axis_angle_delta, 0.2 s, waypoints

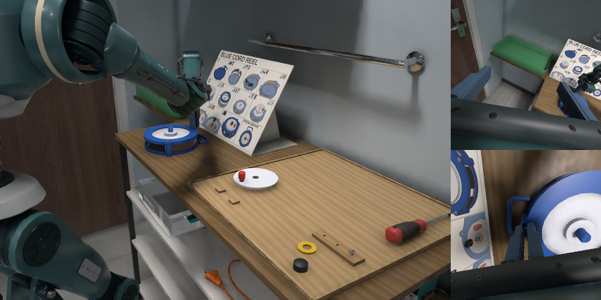R 581 -207 61, 2 -1 -100, -92 38 -2, 8. L 450 265 417, 87 -32 -38, -34 -94 -1, 110. Base. Camera -541 -697 459, 88 30 -38, 32 -95 0

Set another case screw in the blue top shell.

right position: 0.0 0.0 -0.1; gripper: 1.8
left position: 0.0 0.0 0.0
base: 0.0 0.0 0.0
